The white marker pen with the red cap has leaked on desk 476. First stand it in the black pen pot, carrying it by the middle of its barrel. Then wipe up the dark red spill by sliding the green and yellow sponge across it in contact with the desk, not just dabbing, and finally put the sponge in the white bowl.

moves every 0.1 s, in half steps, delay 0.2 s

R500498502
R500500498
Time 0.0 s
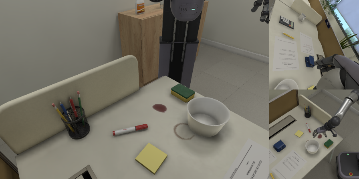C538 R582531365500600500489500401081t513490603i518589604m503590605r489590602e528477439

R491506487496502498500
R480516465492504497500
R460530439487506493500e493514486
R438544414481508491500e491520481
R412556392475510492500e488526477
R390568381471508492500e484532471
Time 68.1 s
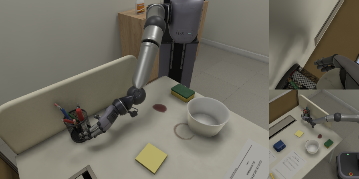C538 R456615343411542516483500402081t512489603i518589604m503589605r490590602e518552418

R618452550489514481500e569402519
R615448566486516477500e552388530
R615446574484518473500e529382540
R616448578484518471500e511388545
R618450578482520471500e511398549
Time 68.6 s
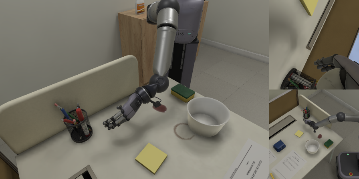C538 R479608352418555519474495404081t512489603i518589604m503589605r490590602e530534422

R620456578482520469500e505410550
R620464578482522467500e501422550
R618472578480524465500e503432548
R616478578479524463500e509442547
R612486577479524461500e513450545
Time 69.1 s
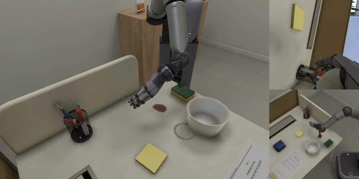C538 R503600367435573520460489409081t512489603i518589604m503589605r490590602e531516432

R609494575479524461500
R603502571479526461500
R599508569479526461500e504472530
R595510568479526461500e493478521
R595512566479524461500e495480520
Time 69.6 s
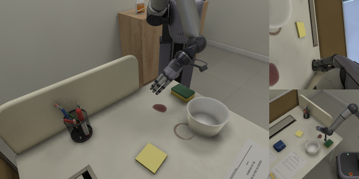C538 R525600381459590517443489419081t512489603i518589604m503589605r490590602e534507440

R591516564477524463500e503484520
R588522562477524463500
R576532555480524465500e504500502
R561542544482522467500e499508490
R538554527486518473500e500518478
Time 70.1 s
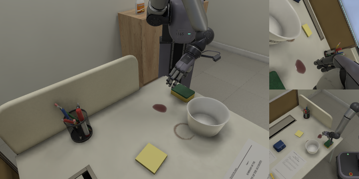C538 R543604394485599507428494431081t512489603i518589604m503589605r490590602e535504444

R519558515489514479500e500526472
R507544508493508486500e498522476
R500526504
hold
hold
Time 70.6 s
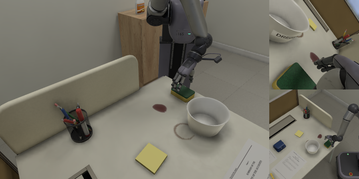C538 R549613397499600500422499438081t512489603i518589604m503589605r490590602e535508440

hold
hold
hold
R502500498
hold
